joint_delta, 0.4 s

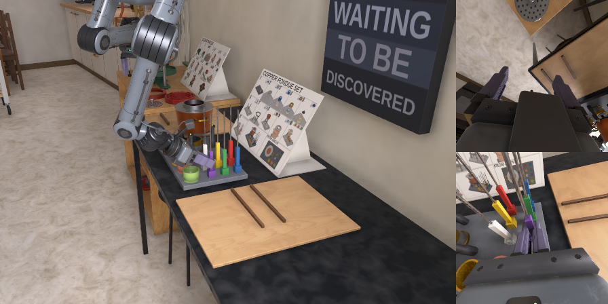R joints -48 34 -54 82 71 10 -129, 30 -328 71, 82 -16 -54, -19 -98 0, 10. L joints -35 -11 32 130 64 -101 -66, 101 430 196, 0 0 -100, 50 -87 0, 94. Torso joints 584. Base. Camera -572 -1331 633, 51 76 -41, 83 -56 1

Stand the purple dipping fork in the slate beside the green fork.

R500501499502498496499513 L500500500500500500501500 B500500500
